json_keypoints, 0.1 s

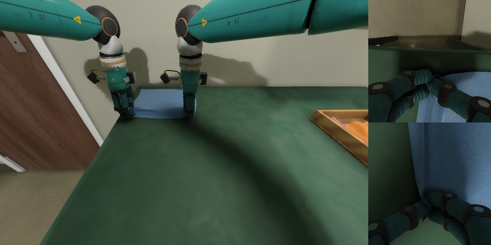R 553 -17 17, 3 0 -100, 100 -1 3, 0, tips 0 -9 143, 12 4 144, -12 5 144. L 557 187 16, -1 0 -100, 100 -1 -1, 0, tips 0 6 142, 12 -5 144, -12 -7 145. Base. Head 0 40. Camera 193 0 272, 76 0 -64, 0 -100 0
{"right": {"points": [549.3, -16.5, 136.5, 542.6, -16.6, 16.2, 562.5, -16.8, 16.8], "thumb": [0.0, -9.4, 142.9], "index": [11.5, 3.8, 144.5], "middle": [-11.5, 4.7, 144.4]}, "left": {"points": [557.9, 186.2, 135.9, 566.6, 186.5, 15.8, 546.6, 186.6, 16.0], "thumb": [0.0, 5.6, 142.4], "index": [11.5, -5.4, 143.9], "middle": [-11.5, -7.2, 144.7]}, "base": [0.0, 0.0, 0.000], "head": [0.001, 0.700]}

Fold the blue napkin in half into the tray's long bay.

{"right": {"points": [549.3, -16.5, 149.5, 542.6, -16.5, 29.2, 562.6, -16.8, 29.8], "thumb": [0.0, 0.6, 138.3], "index": [11.5, -4.9, 140.5], "middle": [-11.5, -4.0, 140.4]}, "left": {"points": [558.9, 186.2, 148.9, 567.6, 186.5, 28.8, 547.6, 186.6, 29.0], "thumb": [0.0, -4.3, 137.3], "index": [11.5, 1.4, 141.0], "middle": [-11.5, 2.8, 140.7]}, "base": [0.0, 0.2, 0.000], "head": [-0.001, 0.700]}
